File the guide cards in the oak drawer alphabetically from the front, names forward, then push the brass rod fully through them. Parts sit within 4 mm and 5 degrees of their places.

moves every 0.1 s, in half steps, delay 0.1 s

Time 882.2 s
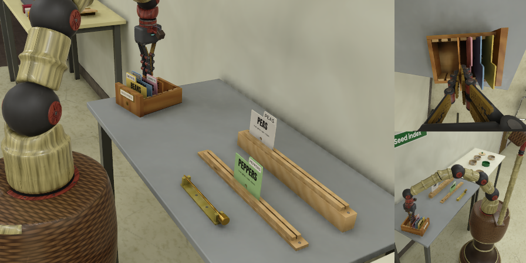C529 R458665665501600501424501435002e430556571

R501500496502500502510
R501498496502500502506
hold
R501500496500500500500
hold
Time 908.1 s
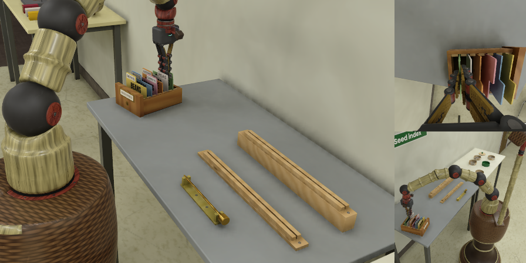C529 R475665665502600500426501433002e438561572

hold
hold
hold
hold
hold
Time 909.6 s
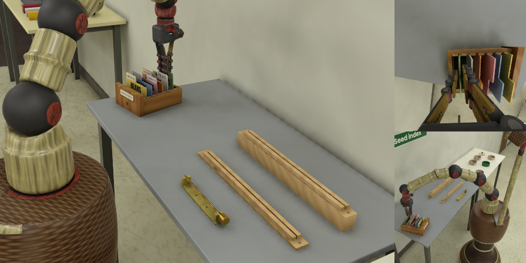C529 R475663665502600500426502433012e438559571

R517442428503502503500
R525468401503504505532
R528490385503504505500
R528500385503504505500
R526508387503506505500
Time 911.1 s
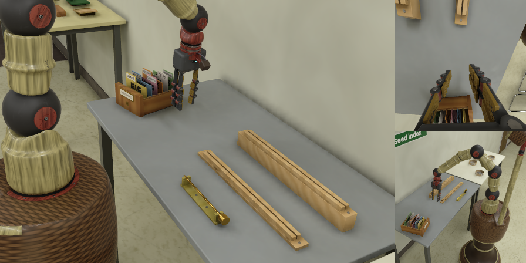C529 R494660587492599513420501441044e439529520

R526510389503504505500
R526512389503504503500
R526512387503504503500
R524512389503504503500
R526510389503504503500
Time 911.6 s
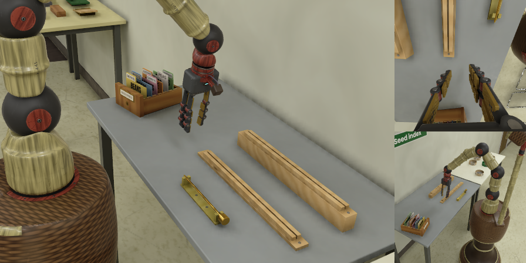C529 R501664558489598518417501444044e441527507

R524512389502504502500
R526512389502504502500
R526512389503504503500
R526512389503504505500
R526512387503504505500
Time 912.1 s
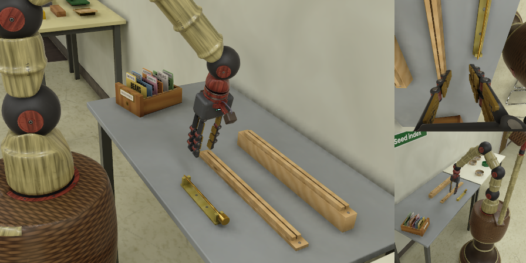C529 R508667529487596523415501447044e445528497

R528512389503504503500
R526512389503504503500
R526512389502504502500
R526514389502504502500
R528516389503504503500
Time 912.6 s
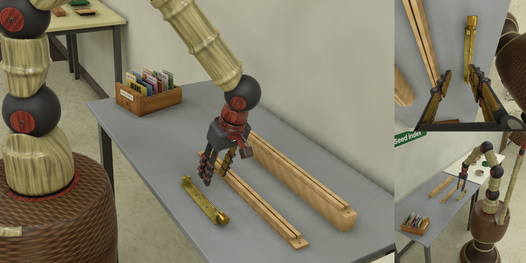C529 R515671500484595528413500450044e453532485

R524516395503504503500
R522518407502504502500
R514516435
R508514463
R503506484498500500500
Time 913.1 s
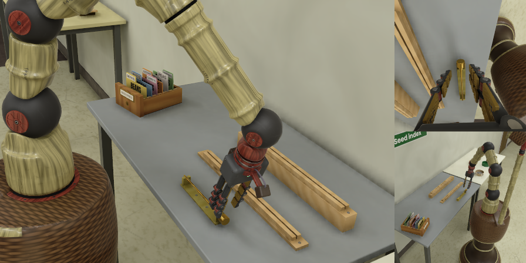C529 R522676475483593532412500453044e462538473

hold
hold
hold
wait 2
R496496501
hold
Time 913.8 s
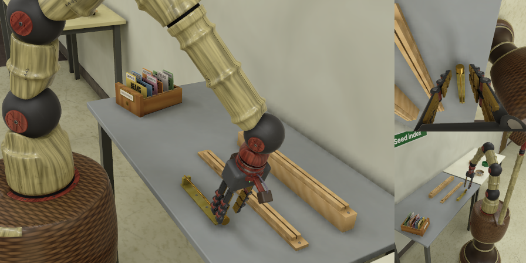C529 R522677473483593531412500453044e463539472

hold
R496498499
hold
hold
R498504500500498500500
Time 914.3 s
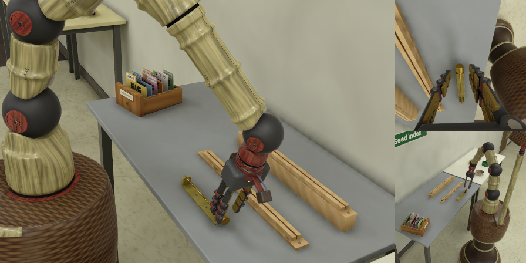C529 R522678474483593531412500453044e463539472

R498514502
R500530502500498498500
R500542500500498498460
R498538500500498500460
R498526500500500500460
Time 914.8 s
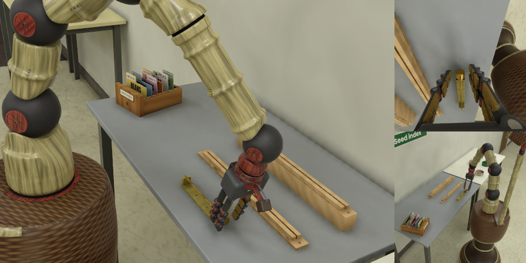C529 R522685474482593531412500452044e466542471

R498510500
R496502499
R496496499500500498460
R496496499500500498464
hold
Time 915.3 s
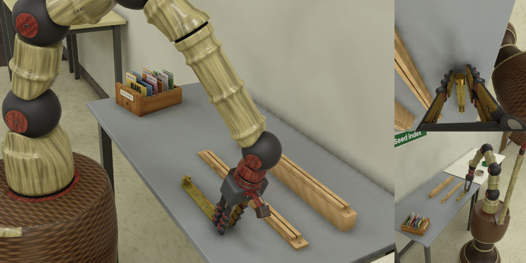C529 R522688474483593532412500452023e468544471

hold
hold
hold
R498484500
R498468502
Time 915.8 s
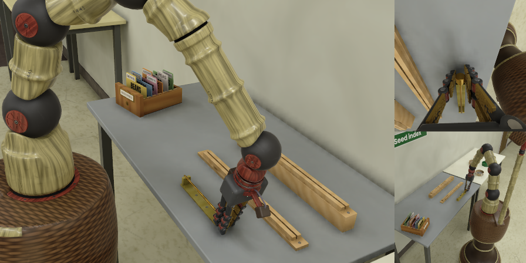C529 R522688474483593532412500452021e468544471

R495442513500502500500
R489424530500504502500
R484422558500510500500
R477432581500518500500
R469448596502522502500
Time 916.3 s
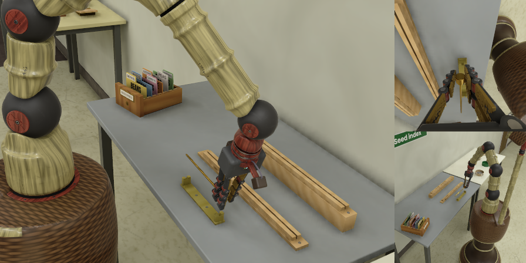C529 R520672483485594531410501457020e459536476

R466460601502522502500
R464472603504522501500
R460478602502522500500
R454482603502522500500
R450484602502522500500
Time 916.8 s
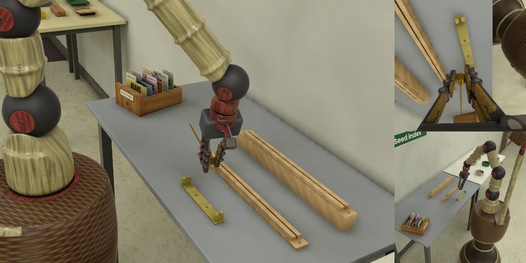C529 R511664509492594533403500475020e444527487

R446486601504522501500
R444488599504522501500
R439488595502522500500
R435486593502522500500
R431486592502522500500
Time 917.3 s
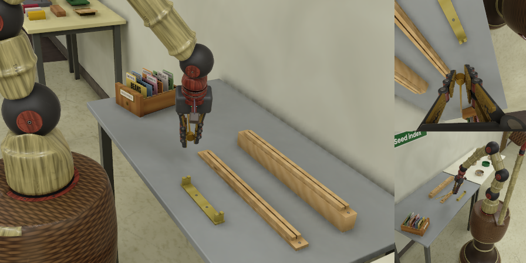C529 R497662535499594534400500495020e429523493

R428486589502522500500
R425486584502522500500
R421486581504522501500
R418486579504520501500
R415486574502520502500
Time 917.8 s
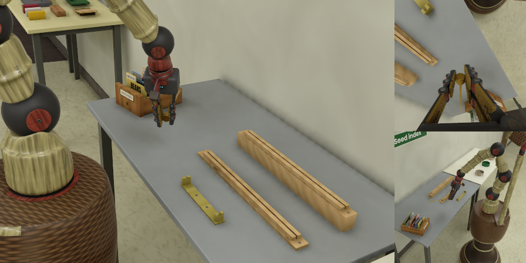C529 R478659558507594534401501516020e414520494

R413486571502522502500
R410486567503522503500
R414488559503518503500
R418488550502516502500
R421488546502516502500
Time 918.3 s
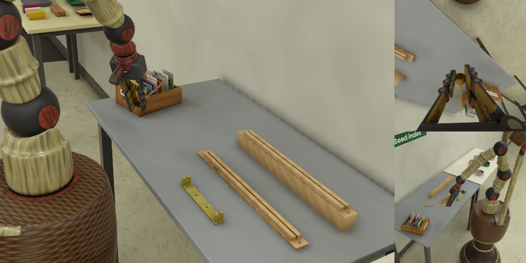C529 R455656575513594533406501534020e409516492

R419488544502518502500
R416488541502518502500
R407490542502518502500
R399492542502520502500
R394494539502520502500
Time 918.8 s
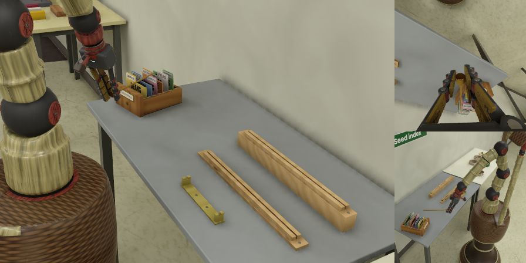C529 R433654587518593531413501549020e407515493

R392502536502520502500
R393514530500520502500
R396528527500522502500
R403548522502522502500
R412566518502520502500
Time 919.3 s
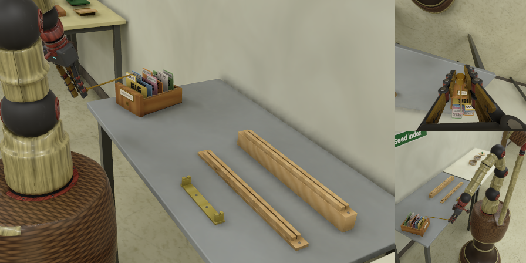C529 R406657596524593527424501565020e404518503

R432584510502518502500
R452596506502514502500
R471600502
R486590499
R495566497
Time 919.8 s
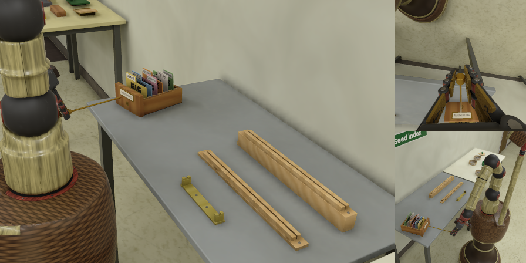C529 R392681599527593524433500574020e394529524

R499542496
R501518496500500500500
hold
hold
hold
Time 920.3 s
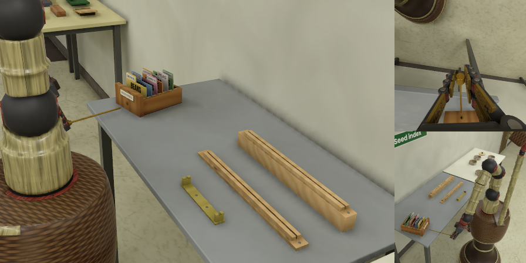C529 R391689599527593524433500574020e391536530

hold
R503498497
hold
R503498497
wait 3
R508492502
R513490507
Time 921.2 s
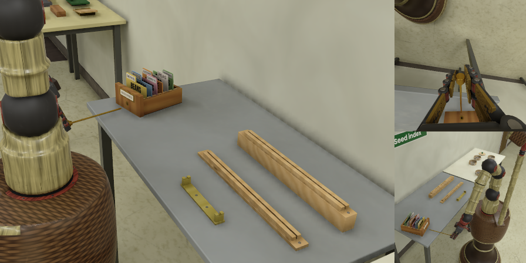C529 R392689599527593524433500574020e391536530

R518488512502500498500
R519488514
R517490514
R512494511
R509496506
